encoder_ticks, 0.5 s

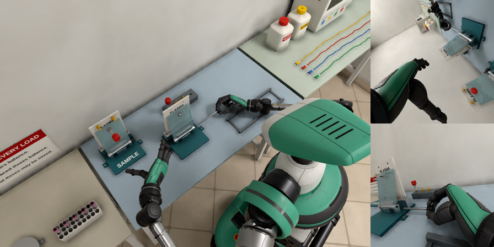R joints -6 56 -12 123 -24 -4 123, 494 -160 45, 42 79 -45, 88 -23 42, 12, tips 14 33 124, 24 57 124, 6 63 125, -10 43 56, -22 42 51. L joints 100 109 -72 121 154 -44 -136, 468 327 327, 95 -18 -25, 19 98 1, 96, tips 15 27 114, 21 -121 115, 4 -122 115, -13 -122 112, -28 -117 92. Torso joints 199. Base. Camera 79 531 1201, 36 -38 -85, -76 -65 -3
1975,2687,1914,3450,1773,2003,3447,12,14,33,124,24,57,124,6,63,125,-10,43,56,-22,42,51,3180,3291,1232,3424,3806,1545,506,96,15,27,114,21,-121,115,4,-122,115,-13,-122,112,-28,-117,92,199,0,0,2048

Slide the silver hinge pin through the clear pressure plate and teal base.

1973,2724,1915,3481,1790,1964,3452,0,15,46,119,23,54,123,6,55,121,-10,43,56,-21,41,51,3180,3291,1232,3424,3806,1545,506,96,15,28,113,21,-121,115,4,-122,115,-13,-123,112,-29,-118,92,199,0,0,2048
